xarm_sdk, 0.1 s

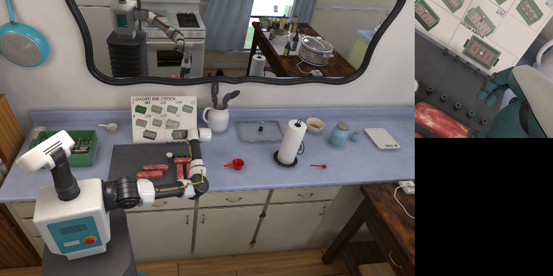R 484 -567 140, 4 17 -98, 99 -11 2, 41, tips 15 19 124, 24 75 125, 6 75 125, -10 40 66, -22 39 60. Base. Camera -693 -223 1312, 70 -26 -66, -29 -95 7
arm.set_servo_cartesian([483.6, -566.6, 139.8, 178.6, -10.0, 84.2])
arm.set_gripper_position(364)
arm.move_thumb(14.8, 19.0, 124.4)
arm.move_index(23.7, 75.1, 125.4)
arm.move_middle(6.5, 75.1, 125.0)
arm.move_ring(-9.7, 39.7, 65.9)
arm.move_little(-21.6, 38.6, 59.9)
base.move(0.0, 0.0, 0.0)

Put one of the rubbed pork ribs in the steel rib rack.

arm.set_servo_cartesian([475.6, -589.2, 97.5, 180.0, -11.7, 79.9])
arm.set_gripper_position(373)
arm.move_thumb(14.9, 18.6, 124.5)
arm.move_index(23.7, 74.9, 125.3)
arm.move_middle(6.5, 75.2, 125.0)
arm.move_little(-21.4, 38.7, 60.0)
